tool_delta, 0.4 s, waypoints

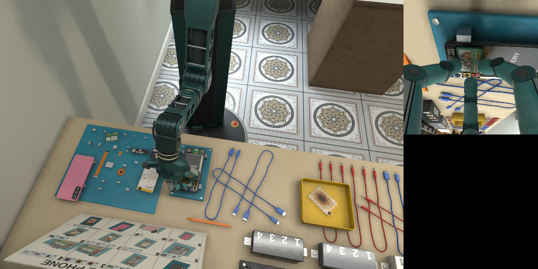R -58 813 276, 34 94 -6, 58 -15 80, 21, tips 0 -22 152, 17 10 152, -13 7 149. Base. Camera 860, -1 88 48, 100 1 0

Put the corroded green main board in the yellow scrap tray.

R496502487500500500485t500504498i494497497m500499500 B500500500
